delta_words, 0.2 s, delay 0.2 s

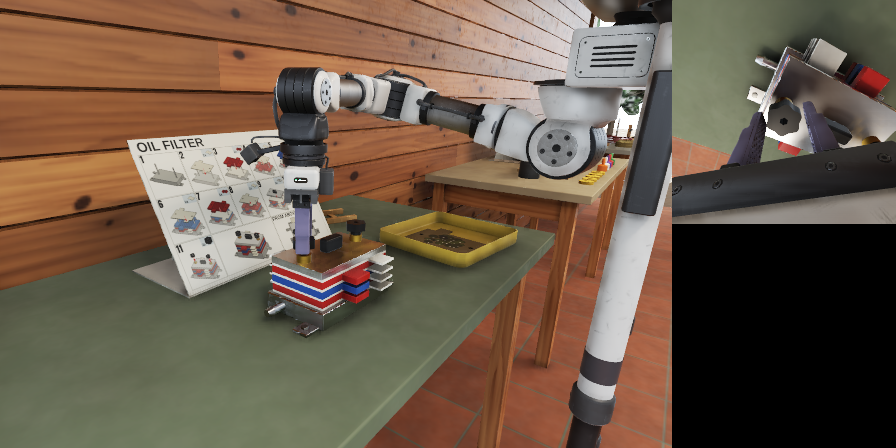R -47 218 632, -1 100 0, 1 0 100, 43. Base. Camera 346, 0 29 96, 100 -2 0

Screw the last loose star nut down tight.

R down 1 ccw 55
